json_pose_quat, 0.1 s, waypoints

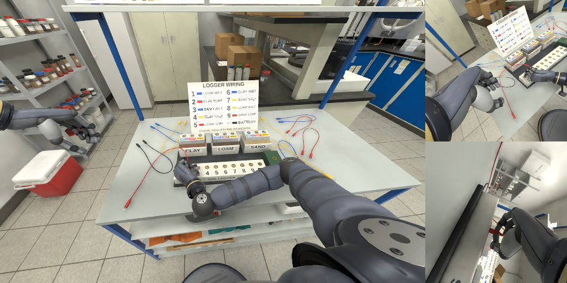R 531 -58 79, 86 -46 -24, 49 86 11, 0, tips 17 36 106, 19 56 108, 6 45 63, -10 43 56, -22 42 51. L 500 201 303, -17 -30 -94, -87 50 0, 26, tips 15 -26 124, 21 -67 125, 4 -67 125, -12 -68 122, -28 -70 109. Base. Head -19 43. Camera 128 -27 569, 69 -24 -68, -33 -94 0
{"right": {"position": [0.531, -0.058, 0.079], "rotation": [0.604, 0.235, 0.753, -0.115], "gripper": 0.000, "thumb": [0.017, 0.036, 0.106], "index": [0.019, 0.056, 0.108], "middle": [0.006, 0.045, 0.063], "ring": [-0.010, 0.043, 0.056], "little": [-0.022, 0.042, 0.051]}, "left": {"position": [0.500, 0.201, 0.303], "rotation": [0.150, 0.493, -0.853, 0.087], "gripper": 0.026, "thumb": [0.015, -0.026, 0.124], "index": [0.021, -0.067, 0.125], "middle": [0.004, -0.067, 0.125], "ring": [-0.012, -0.068, 0.122], "little": [-0.028, -0.070, 0.109]}, "base": [0.000, 0.000, 0.000], "head": [-0.335, 0.748]}

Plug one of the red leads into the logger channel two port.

{"right": {"position": [0.530, -0.060, 0.069], "rotation": [0.603, 0.236, 0.753, -0.113], "thumb": [0.020, 0.053, 0.096], "index": [0.023, 0.038, 0.094], "middle": [0.006, 0.044, 0.064], "ring": [-0.011, 0.042, 0.056], "little": [-0.021, 0.042, 0.051]}, "left": {"rotation": [0.149, 0.494, -0.852, 0.085], "gripper": 0.025, "thumb": [0.015, -0.027, 0.124], "index": [0.021, -0.067, 0.126]}}
